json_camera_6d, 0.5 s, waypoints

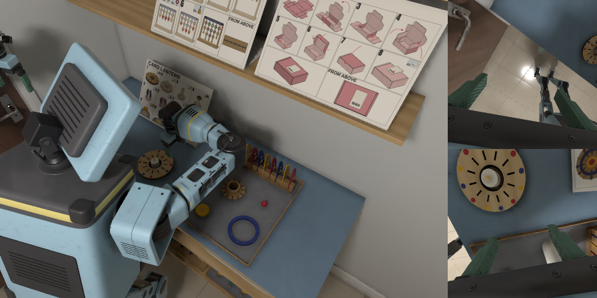R -202 -3 1320, -1 64 77, 59 -61 52, 82. L -748 -228 1104, -1 65 76, 97 20 -16, 110. Base. Camera 1157, 0 -65 -76
{"right": {"position": [-0.202, -0.003, 1.320], "rotation": [-0.807, -0.459, 0.371, 0.590, -0.614, 0.525], "gripper": 0.082}, "left": {"position": [-0.748, -0.228, 1.104], "rotation": [0.257, -0.734, 0.628, 0.966, 0.203, -0.158], "gripper": 0.110}, "base": [0.000, 0.000, 0.000]}

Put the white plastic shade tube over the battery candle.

{"right": {"position": [-0.083, -0.003, 1.287], "rotation": [-0.807, -0.456, 0.375, 0.590, -0.613, 0.526], "gripper": 0.082}, "left": {"position": [-0.748, -0.228, 1.104], "rotation": [0.257, -0.735, 0.628, 0.966, 0.204, -0.158], "gripper": 0.110}, "base": [0.000, 0.000, 0.000]}
